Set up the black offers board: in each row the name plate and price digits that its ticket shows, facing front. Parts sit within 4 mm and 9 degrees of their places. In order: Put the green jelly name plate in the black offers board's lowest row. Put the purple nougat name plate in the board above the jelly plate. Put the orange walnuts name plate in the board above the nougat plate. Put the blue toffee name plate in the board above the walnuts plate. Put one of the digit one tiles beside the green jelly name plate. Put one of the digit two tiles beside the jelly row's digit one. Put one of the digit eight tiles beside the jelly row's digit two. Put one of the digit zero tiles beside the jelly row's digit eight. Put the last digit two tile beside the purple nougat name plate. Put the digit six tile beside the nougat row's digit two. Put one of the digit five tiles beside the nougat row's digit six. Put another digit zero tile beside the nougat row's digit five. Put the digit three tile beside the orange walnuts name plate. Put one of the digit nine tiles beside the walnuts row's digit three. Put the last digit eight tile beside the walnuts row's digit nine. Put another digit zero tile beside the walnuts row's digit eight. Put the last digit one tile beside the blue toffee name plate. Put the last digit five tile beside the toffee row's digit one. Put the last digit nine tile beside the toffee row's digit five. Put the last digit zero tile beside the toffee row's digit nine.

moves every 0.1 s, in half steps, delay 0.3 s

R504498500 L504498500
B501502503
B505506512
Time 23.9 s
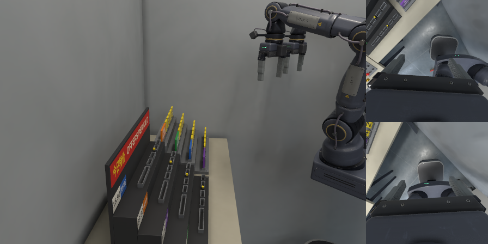C519 R631553589500600500576500565110e709505585 L588550528500600500576500565110e640507472

R500500498 B510512523
B515519535
B519526545
B523531555
B526536564
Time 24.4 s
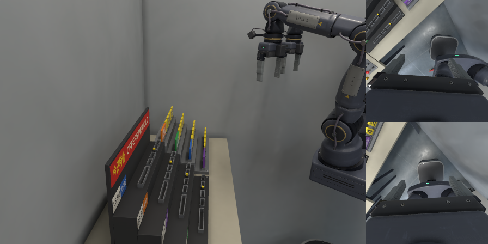C519 R622553584500600500572500569110e699505585 L582550521500600500572500569110e637507468

B528539570
B530541574
B531543577
B532545579
B532546580
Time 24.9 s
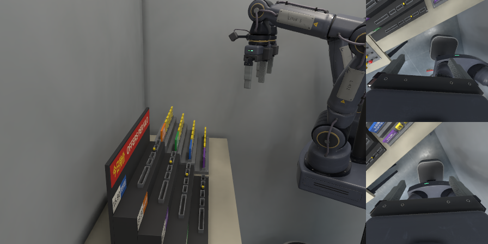C519 R585553561500600500553500585110e660505580 L562550489500600500553500585110e629507451

B530542575
B529541573
B526537565
B524533560
B520527549
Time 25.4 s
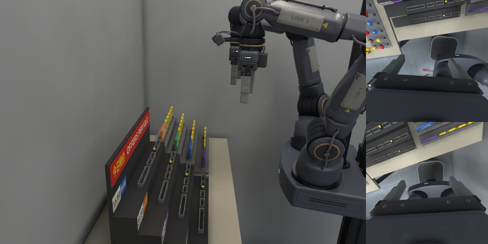C519 R551553522500600500527500596110e618505562 L549550447500600500527500596110e624507430

B517522539
B513516529
B508509518
hold
hold
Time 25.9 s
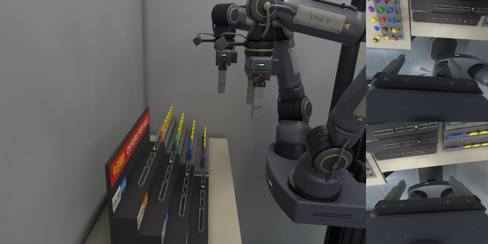C519 R537553494500600500510500599110e596505546 L547550420500600500510500599110e624507416

B500500500
R500506500e498508496 L500506500e498506500
R500522498e498522498 L500522498e498522500
R502538500e500536500 L502536500e500536500
R504544504e500542500 L504544502e502542500
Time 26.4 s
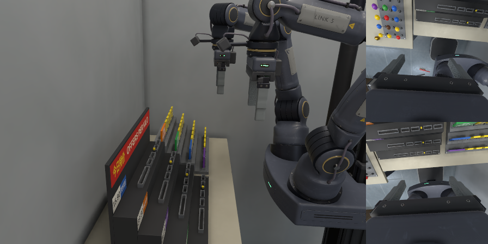C519 R536554493500600500509500600110e594505544 L547550419500600500509500600110e624507415

R504542504e500542500 L502544502e500542500
R502534502e500542500 L502534502e498542500
R502518502e498526498 L502516502e498526500
hold
hold
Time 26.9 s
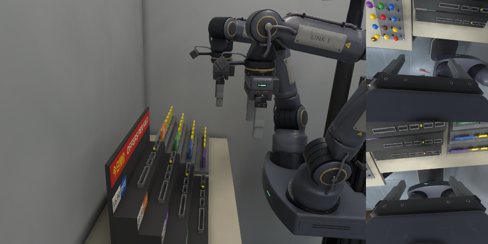C519 R536565493500600500509500600110e594516544 L547561419500600500509500600110e624518415

hold
hold
R501502514500500504500 L499502514500500502497
R501506530501500506500 L494508529501500506500
R498510550501500508500 L488514547501500506500
R498514566501500508500 L481518562501500506500
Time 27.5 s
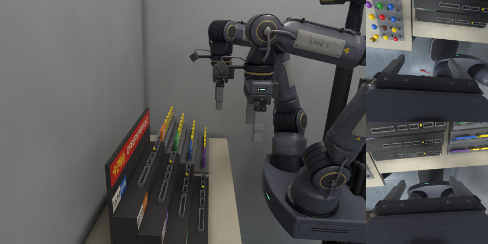C519 R536566493500600500509500600110e594517545 L547562419500600500509500600110e624519415

R498520587501500508500 L475524580501500506500
R497522601501500508500 L472530593501500506500
R497524605501500508500 L472532597501500508500
R497524605501500510500 L470532597501500508500
R497524603501500510500 L472530595501500508500
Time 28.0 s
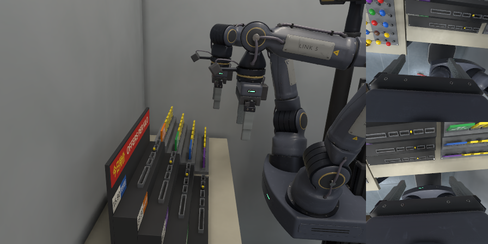C519 R535570510493600501509500600110e603515557 L542567435495600500509500600107e619519415

R495524605501500510500 L470532597503500508500
R495524607501502510500 L470532597503500508500
R497524605501502510500 L470532597501500508500
R497524603501500510500 L470532597501502508500
R495524605503500510500 L468532597503502508500
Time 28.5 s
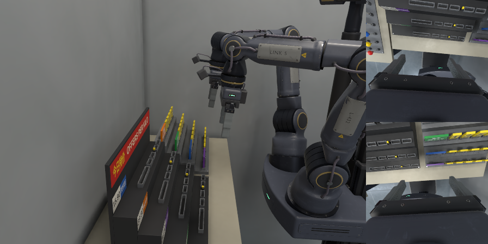C519 R533577538484599501509500600110e615516570 L534576461488599501509500600107e604518417

R497522603503500510500 L470530595503500508500
R497524603501500508500 L470530595501500508500
R497524603501500508500 L470532595501500508500
R497524603501500510500 L470532595503500510500
R497522601503500510500 L470530593503500510500
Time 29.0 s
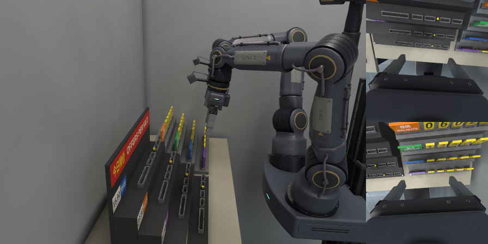C519 R532584566476597502509500600110e624518575 L525585487482598501509500600107e584519428

R499522600503502508500 L470532595501500508500
R498520587501502508500 L468532595501500508500
R496516573501500508500 L468532595501500508500
R498510550 L472530593501500508500
R501506530 L472532591503500506500
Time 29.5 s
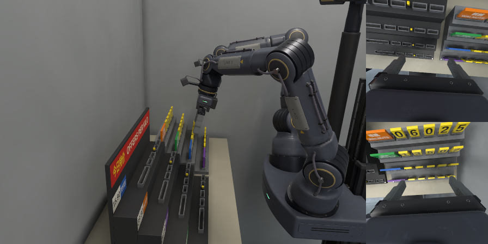C519 R531590593469595503509500600110e624518574 L517594513475597502509500600107e568524447

R501502514 L468536591503502506500
L467538583503502508500
R502498498 L471544563501500508500
L474546542501500506500
L480538522e480530524
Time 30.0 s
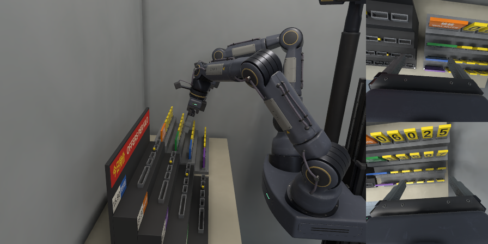C519 R530593604466594503509500600110e621518574 L508604539470595503509500600107e559535470

L489526507502500502500
L494512501
hold
L502498498
hold
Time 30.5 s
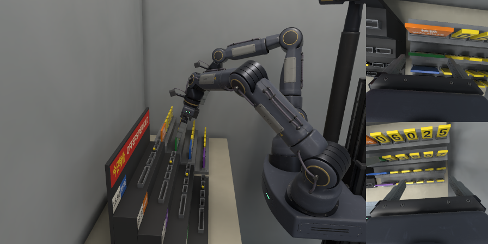C519 R530593604466594503509500600110e621518574 L503614547466594503509500600107e556541477

hold
hold
R504496496 L504496496
R503496494
hold
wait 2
